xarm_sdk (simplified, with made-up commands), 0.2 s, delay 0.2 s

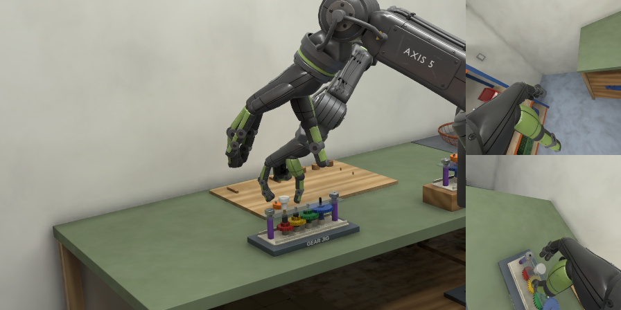R 488 -106 963, 0 0 -100, 99 -10 0, 50, tips 15 14 125, 23 79 126, 6 79 125, -10 41 66, -22 39 59. L 313 475 1224, 0 0 -100, -100 0 0, 96, tips 15 12 123, 21 -106 124, 4 -106 125, -13 -107 122, -28 -104 102. Base. Camera 6 1472 1517, 34 -90 -26, -94 -34 -6
right.set_servo_cartesian([488.4, -105.6, 963.3, 179.9, -0.1, 84.1])
right.set_gripper_position(439)
right.move_thumb(15.2, 14.4, 124.7)
right.move_index(23.3, 78.9, 125.6)
right.move_middle(5.9, 79.1, 125.4)
right.move_ring(-10.0, 40.7, 65.6)
right.move_little(-21.6, 39.5, 59.1)
left.set_servo_cartesian([312.6, 475.4, 1223.8, 179.9, -0.1, -90.0])
left.set_gripper_position(850)
left.move_thumb(15.0, 12.0, 123.1)
left.move_index(21.1, -105.6, 124.2)
left.move_middle(4.0, -106.2, 125.3)
left.move_ring(-12.6, -106.9, 121.5)
left.move_little(-28.2, -104.4, 102.2)
base.move(0.0, 0.0, 0.0)

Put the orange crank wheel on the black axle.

right.set_servo_cartesian([494.6, -123.2, 1009.5, 179.9, -0.1, 80.7])
right.set_gripper_position(442)
right.move_thumb(15.2, 14.5, 124.7)
right.move_index(23.4, 79.0, 125.8)
right.move_middle(5.8, 78.8, 125.3)
right.move_ring(-10.0, 40.9, 65.7)
right.move_little(-21.4, 39.5, 59.1)
left.set_servo_cartesian([312.4, 475.5, 1223.8, 180.0, 0.0, -90.0])
base.move(0.0, -0.1, 0.0)
